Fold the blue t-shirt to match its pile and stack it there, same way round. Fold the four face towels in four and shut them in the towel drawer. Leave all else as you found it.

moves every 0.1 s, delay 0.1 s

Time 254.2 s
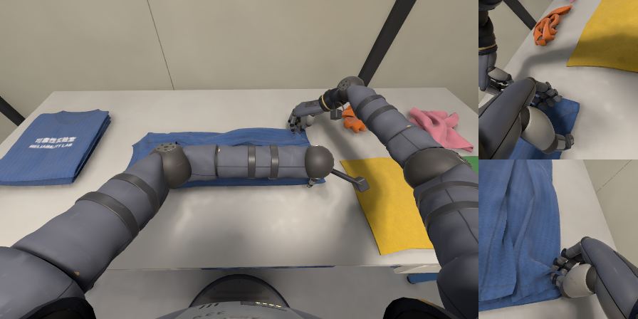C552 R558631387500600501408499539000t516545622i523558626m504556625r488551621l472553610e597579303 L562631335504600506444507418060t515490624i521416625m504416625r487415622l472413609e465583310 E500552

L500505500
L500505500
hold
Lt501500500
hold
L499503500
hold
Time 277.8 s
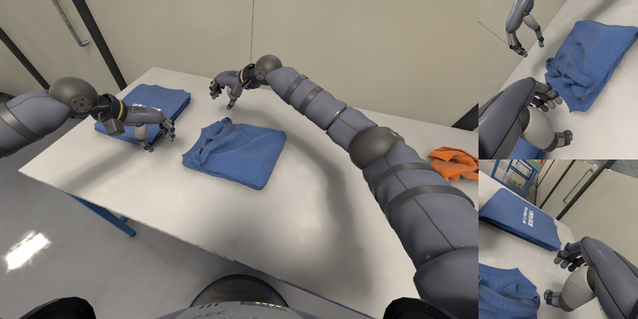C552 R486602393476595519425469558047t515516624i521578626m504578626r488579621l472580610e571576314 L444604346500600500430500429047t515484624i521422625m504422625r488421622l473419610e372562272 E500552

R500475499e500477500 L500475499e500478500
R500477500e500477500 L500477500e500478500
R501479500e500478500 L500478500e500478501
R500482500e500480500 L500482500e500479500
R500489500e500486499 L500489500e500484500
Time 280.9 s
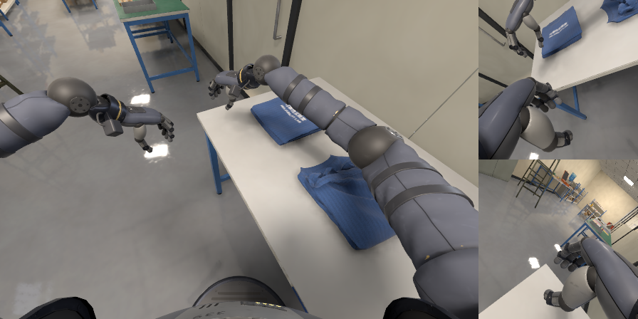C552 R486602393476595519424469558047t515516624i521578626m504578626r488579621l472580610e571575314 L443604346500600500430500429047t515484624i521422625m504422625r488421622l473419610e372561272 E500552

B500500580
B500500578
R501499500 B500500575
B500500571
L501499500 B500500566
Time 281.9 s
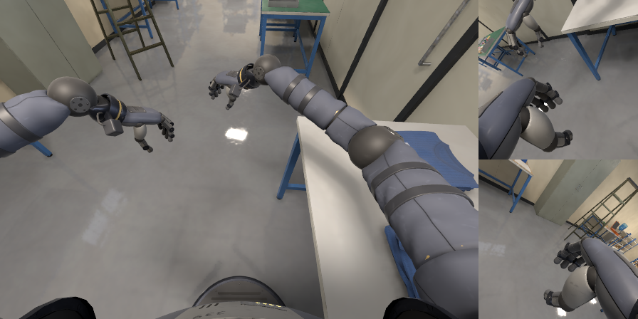C552 R486602393476595519424469558047t515516624i521578626m504578626r488579621l472580610e571575315 L444604346500600500430500429047t515484624i521422625m504422625r488421622l473419610e372561272 E500552

B500500532
B500500526
B500500519
L501500500 B500500512
R502500500 L502500500
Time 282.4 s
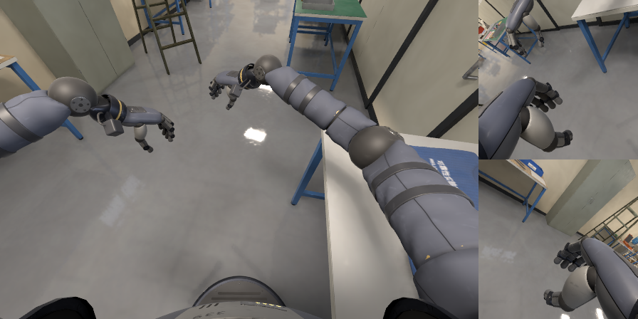C552 R486602394476595519425469558047t515516624i521578626m504578626r488579621l472580610e571575314 L444604346500600500430500429047t515484624i521422625m504422625r488421622l473419610e372561272 E500552

B504500501
B511500499
R500500501 L500500502 B518500499
B526500500
B533500500
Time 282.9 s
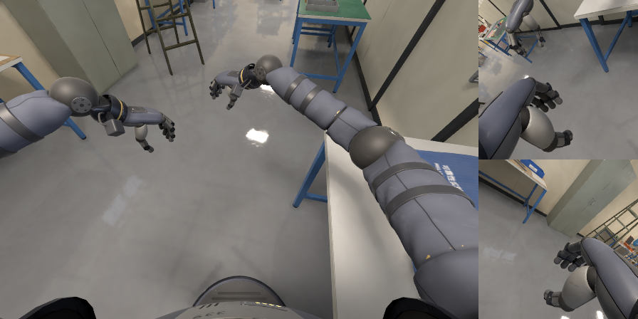C552 R486601394476595520425469558047t515516624i521578626m504578626r488579621l472580610e571575315 L444604347500600500430500429047t515484624i521422625m504422625r488421622l473419610e372561273 E500552

B540500500
B546500500
B551500500
B556500500
B561500501
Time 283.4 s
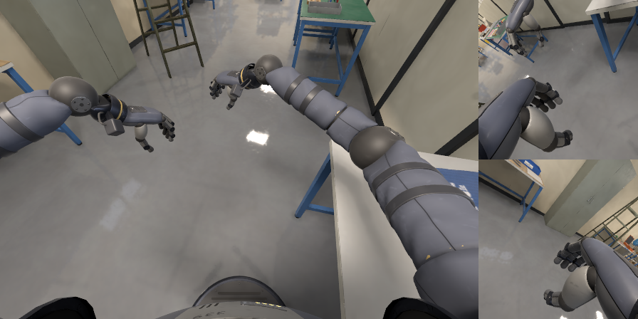C552 R486602394476595520425469558047t515516624i521578626m504578626r488579621l472580610e571575315 L444604347500600500430500429047t515484624i521422625m504422625r488421622l473419610e372561273 E500552

B564500501
B567500501
B569500500
B570500500
B570500501
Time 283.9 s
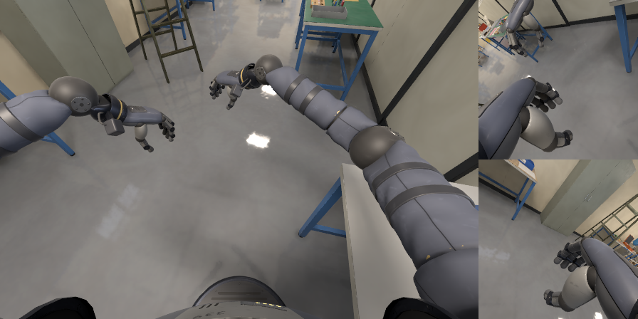C552 R486602394476595519425469558047t515516624i521578626m504578626r488579621l472580610e571575315 L444604346500600500430500429047t515484624i521422625m504422625r488421622l473419610e372561272 E500552

B569500501
B568500501
B566500500
B562500500
B558500500
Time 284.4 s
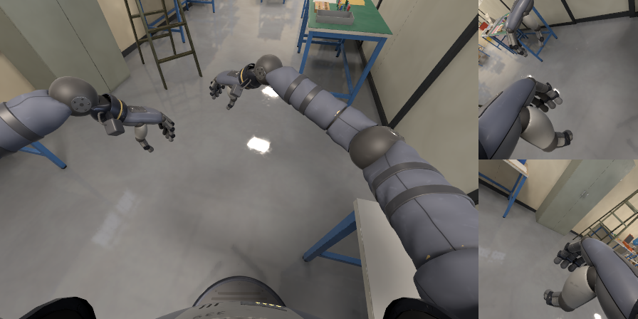C552 R486602393476595519425469558047t515516624i521578626m504578626r488579621l472580610e571575314 L444604346500600500430500429047t515484624i521422625m504422625r488421622l473419610e372561272 E500552

B554500501
B549500501
B542500500
B536500500
B529500500
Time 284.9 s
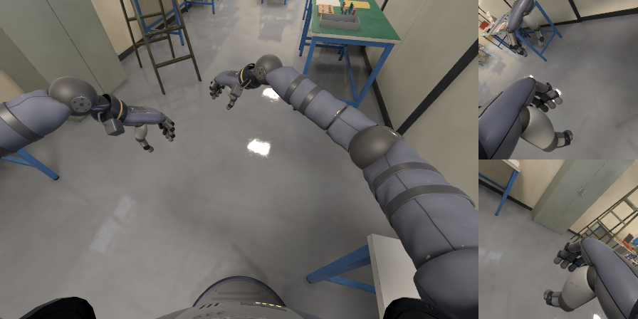C553 R486602393476595519425469558047t515516624i521578626m504578626r488579621l472580610e571575314 L444604346500600500430500429047t515484624i521422625m504422625r488421622l473419610e372561272 E500552

B522500500
B515500500
hold
B501500498
B500500493
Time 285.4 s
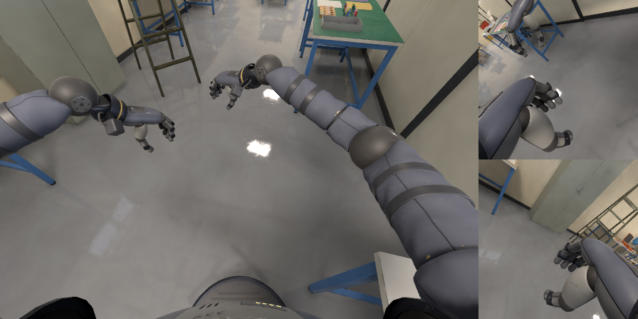C553 R486602393476595519425469558047t515516624i521578626m504578626r488579621l472580610e571575314 L444604346500600499430500429047t515484624i521422625m504422625r488421622l473419610e372561271 E500552

B500500486
B500500478
B500500471
R502500500 L502500500 B500500466
B500500460
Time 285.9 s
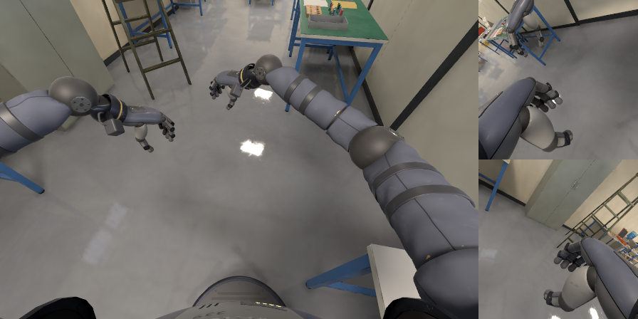C552 R486602393476595519424469558047t515516624i521578626m504578626r488579621l472580610e571575314 L444604346500600500430500429047t515484624i521422625m504422625r488421622l473419610e372561272 E500552

B500500454
R501500500 B500500449
L501500501 B500500444
B500500438
R501500500 B500500434
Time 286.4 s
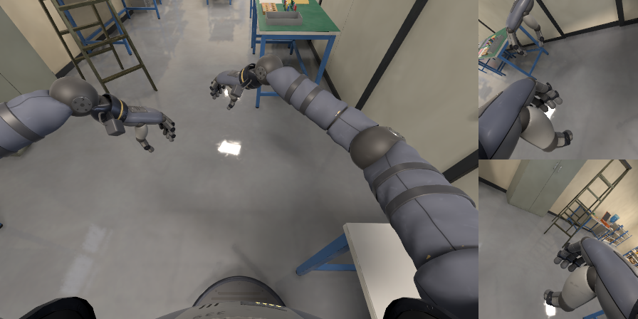C552 R487602393476595519425469558047t515516624i521578626m504578626r488579621l472580610e572575314 L444604346500600500430500429047t515484624i521422625m504422625r488421622l473419610e372561272 E500552

R501500500500501500500 B500500430
B500500427
R501499499 B500500424
L501499500 B500500421
B500500419
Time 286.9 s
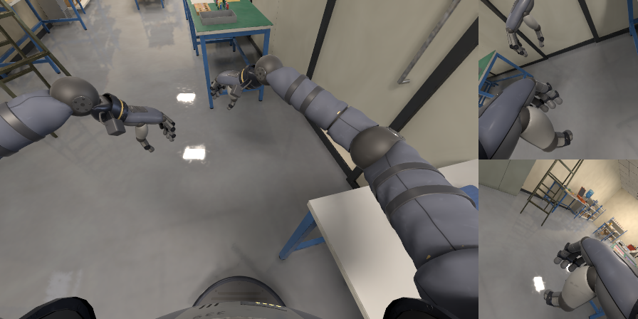C552 R487602393476595520425469558047t515516624i521578626m504578626r488579621l472580610e572575314 L444604346500600500430500429047t515484624i521422625m504422625r488421622l473419610e372561272 E500552

B500500417
B500500416
B500500416
B500500416
B500500417
